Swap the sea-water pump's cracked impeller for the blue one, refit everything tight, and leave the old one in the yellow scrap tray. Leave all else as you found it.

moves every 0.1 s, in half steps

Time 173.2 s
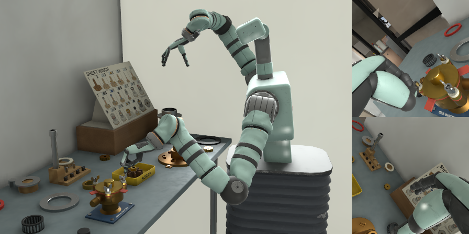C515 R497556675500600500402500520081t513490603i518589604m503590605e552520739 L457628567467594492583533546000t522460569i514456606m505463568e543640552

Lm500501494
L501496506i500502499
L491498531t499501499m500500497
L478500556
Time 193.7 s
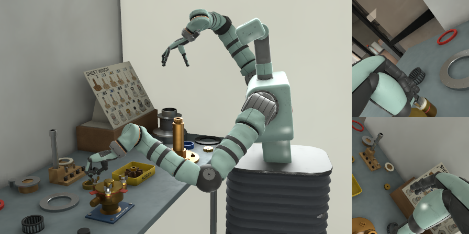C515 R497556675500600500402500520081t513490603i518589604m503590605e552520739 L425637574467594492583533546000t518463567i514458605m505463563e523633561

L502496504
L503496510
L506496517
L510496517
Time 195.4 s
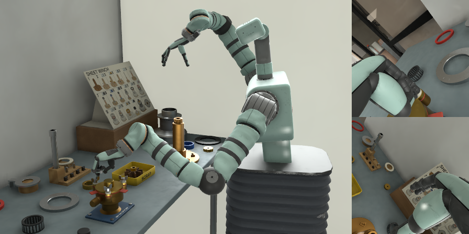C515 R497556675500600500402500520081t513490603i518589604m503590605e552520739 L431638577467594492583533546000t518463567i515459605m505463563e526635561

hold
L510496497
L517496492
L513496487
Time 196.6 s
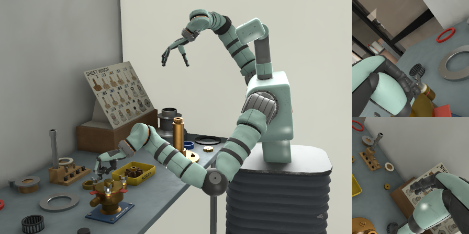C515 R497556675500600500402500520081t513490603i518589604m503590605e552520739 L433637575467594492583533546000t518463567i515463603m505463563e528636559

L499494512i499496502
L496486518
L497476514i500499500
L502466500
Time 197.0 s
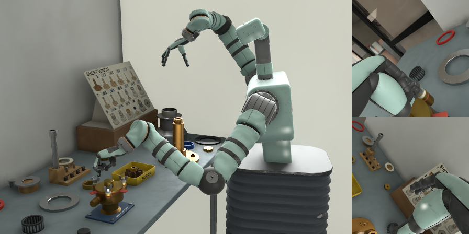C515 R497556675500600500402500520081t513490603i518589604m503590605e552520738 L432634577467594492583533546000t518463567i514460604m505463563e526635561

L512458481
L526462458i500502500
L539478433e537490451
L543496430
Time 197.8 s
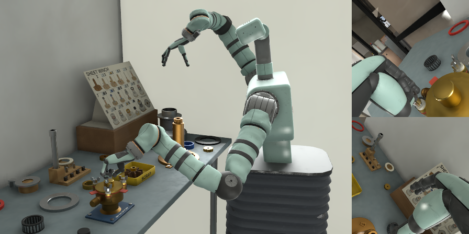C515 R497556675500600500402500520081t513490603i518589604m503590605e552520739 L441634559467594493583533546000t518463567i515460604m505463563e537634549

L502516502
L504508502i500501500
Li500499500
hold
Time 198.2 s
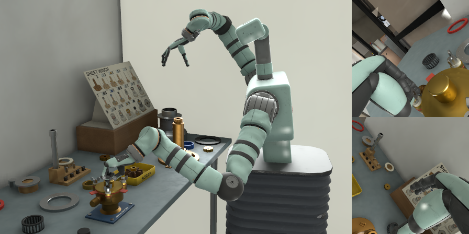C515 R497556675500600500402500520081t513490603i518589604m503590605e552520739 L442636559467594492583533546000t518463567i515461604m505463563e539635550

L502496502
Li500499501
hold
hold
L512496501i500499500
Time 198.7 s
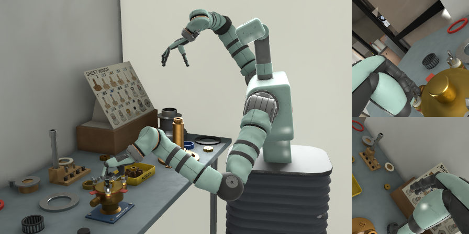C515 R497556675500600500402500520081t513490603i518589604m503590605e552520739 L441636559467594492583533546000t518463567i515461604m505463563e538635550

L522496500
L529496493
L530496483
L515498465i499497501
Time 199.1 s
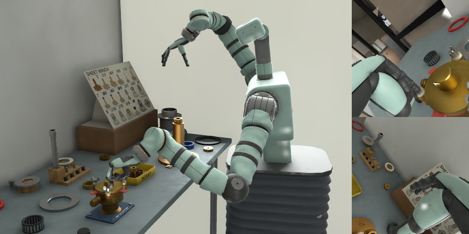C515 R497556675500600500402500520081t513490603i518589604m503590605e552520739 L446636557467594493583533546000t518463567i515459604m505463563e543636548

L494496455i499497501
L471496469i499497501
L456498494i499497501
L463498525i499497501
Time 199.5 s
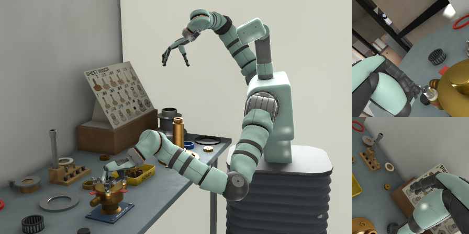C515 R497556675500600500402500520081t513490603i518589604m503590605e552520738 L441636551467594493583532546000t518463567i515461604m505463563e540633547

L483496549
L516496546i499497501e499510510
L543496530i499498501
L550494499i500502499
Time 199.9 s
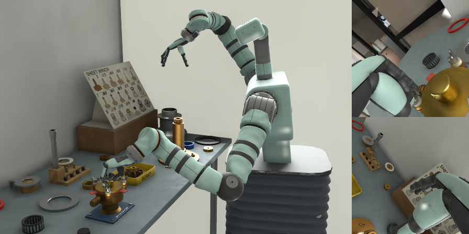C515 R496556675500600500402500520081t513490603i518589604m503590605e552520739 L443637559467594492583533546000t518463567i513452607m505463563e540635549

L539496468
L511496451i500506498
L480496456i500503499
L460498482i500501500
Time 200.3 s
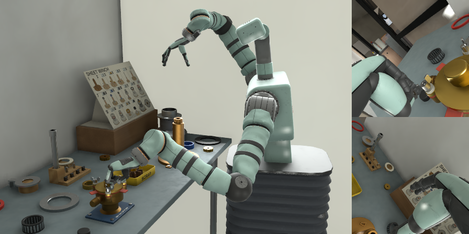C515 R498556675500600500402500520081t513490603i518589604m503590605e552520739 L445636551467594493583533546000t518463568i515464603m505463563e544634546

L454498516i500500499
L474498540i500499500
L503496553i499497501
L534494540i499498501
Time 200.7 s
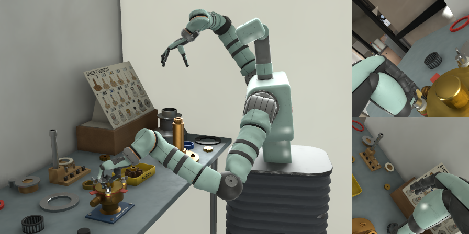C515 R497556675500600500402500520081t513490603i518589604m503590605e552520739 L439637557467594492583532546000t518463567i515460604m505463563e538635550

L553494513
L544496480
L522496456
L490498457e502480482
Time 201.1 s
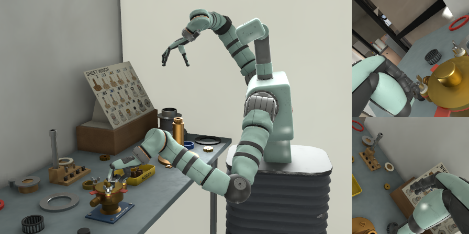C515 R497556675500600500402500520081t513490603i518589604m503590605e552520739 L447636554467594493583533546000t518463567i515462604m505463563e545636547

L463498470i500501500
L455498504i500498501
L465498533
L493496548i499495501
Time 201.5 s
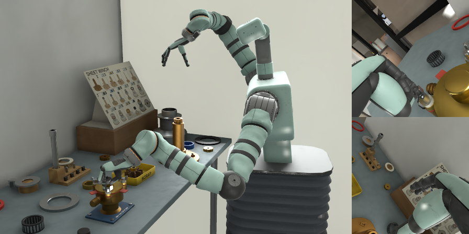C515 R497556675500600500402500520081t513490603i518589604m503590605e552520739 L439637553467594492583533546000t518463567i515462604m505463563e538633548

L524496547i499496501
L546494523i499497500
L551494491i499497500
L532496465i499497500
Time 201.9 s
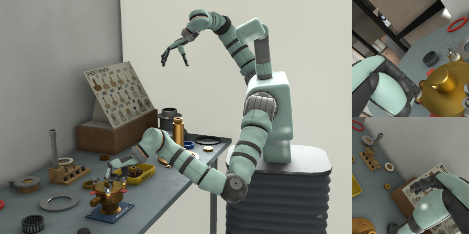C515 R497556675500600500402500520081t513490603i518589604m503590605e552520739 L446637558467594492583533546000t518463567i514459605m505463563e543636548

L503498452
L473498465
L455498490i499496501
L460498522i499497501
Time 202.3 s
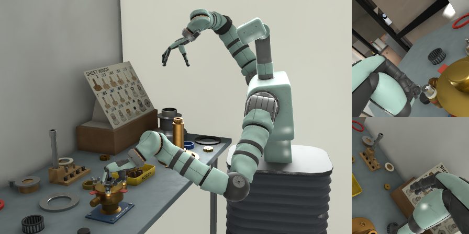C515 R497556675500600500402500520081t513490603i518589604m503590605e552520739 L442637551467594493583532546000t518463568i515462604m505463563e541634547

L481498546i499495501
L510498545
L529496531i499496501
L535496513e521506492
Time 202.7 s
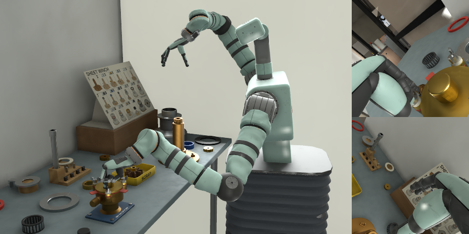C515 R497556675500600500402500520081t513490603i518589604m503590605e552520739 L441637558467594492583533546000t518463567i514457605m505463563e539636550

L532496499
L523496490
L513496487i500501500
L509496487i500502499
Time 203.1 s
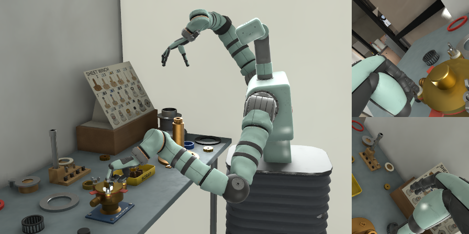C515 R497556675500600500402500520081t513490603i518589604m503590605e552520739 L445637557467594493583533546000t518463567i514456606m505463563e543636548

L507496487i500502499
hold
L507498489i499500500
hold
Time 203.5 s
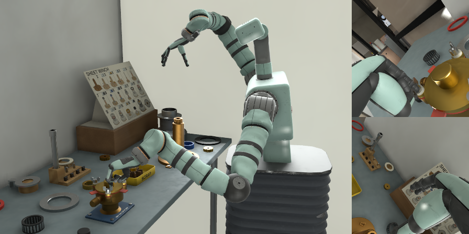C515 R497556676500600500402500520081t513490603i518589604m503590605e552520739 L446637557467594493583533545000t518463567i514457605m505463563e544636547

Li499501500
L505498492
L502496500i499502499
L501492510i500504498
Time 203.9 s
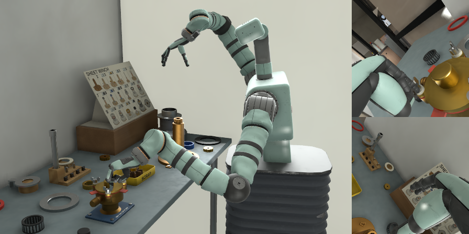C515 R497556675500600500402500520081t513490603i518589604m503590605e552520739 L446637557467594492583533546000t518463567i514459605m505463563e544636548

L497482514i500504498
L495468512i500502500
L503446512501504490500
L515430514504508476500
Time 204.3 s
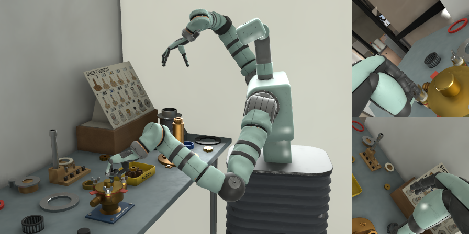C515 R497556675500600500402500520081t513490603i518589604m503590605e552520739 L445631559470595493584530545000t518463567i515461604m505463563e538634549

L530420517505510470500i500498501e446450495
L542416524505512466500e447440491
L544422524505512468500e453430485
L538430522505510472500e473414467
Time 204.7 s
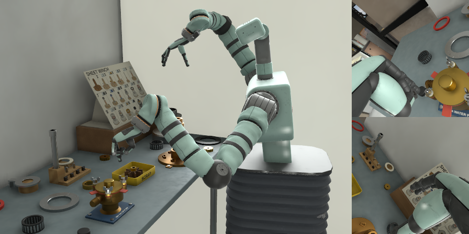C515 R497556675500600500402500520081t513490603i518589604m503590605e552520739 L453615563492600498592508538000t518463567i515459605m505463563e528622547

L525454514504506482500
hold
hold
hold
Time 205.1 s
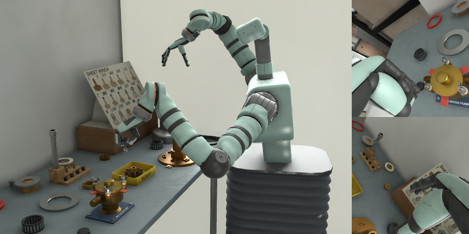C515 R497556675500600500402500520081t513490603i518589604m503590605e552520739 L456609565500600500593500536000t518463567i515459605m505463563e527613543

hold
Lt499499505i499494501m500500502
Lt498505523i499479504m499497517
Lt496525535i501464502m499483533
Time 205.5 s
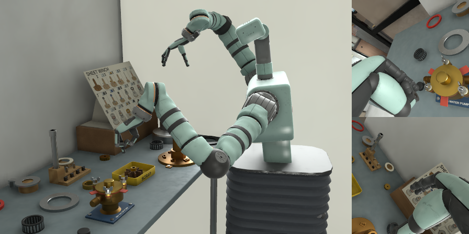C515 R497556675500600500402500520081t513490603i518589604m503590605e552520739 L456609565500600500593500536000t517464582i514448607m504463574e527613543

Lt496541530i502463500m499455538
Lt497538515i501469496m499456525
Lt499526501i502481496m499465508
Lt500513497i502491497m500483500
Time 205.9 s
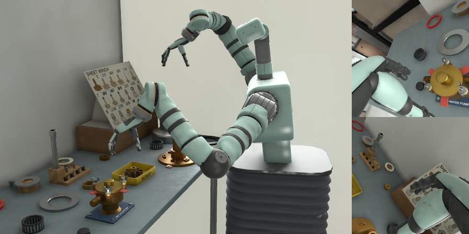C515 R497556675500600500402500520081t513490603i518589604m503590605e552520739 L456610565500600500593500536080t513506605i516413605m503415606e527613543

hold
Lt500503499
hold
hold
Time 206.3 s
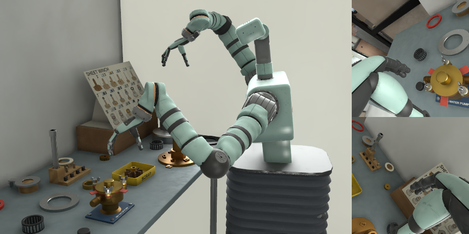C515 R497556675500600500402500520081t513490603i518589604m503590605e552520739 L456610565500600500593500536081t513511603i517411604m504410605e527613543

hold
hold
hold
hold
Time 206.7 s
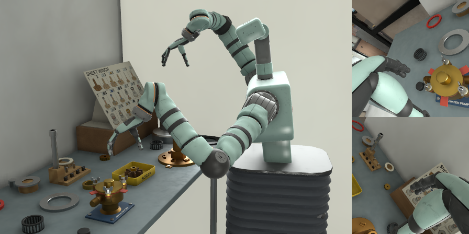C515 R497556675500600500402500520081t513490603i518589604m503590605e552520739 L456610565500600500593500536081t513511603i517411604m504410605e527613543

hold
hold
hold
hold
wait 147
done
